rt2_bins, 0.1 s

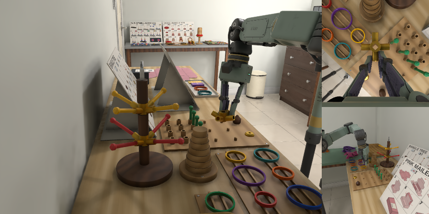R 472 -263 110, 26 6 -96, 25 -97 0, 16. Base. Camera 1105 224 399, -57 -75 -34, -80 60 0

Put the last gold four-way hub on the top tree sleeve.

0 143 126 140 128 128 129 255 128 128 128
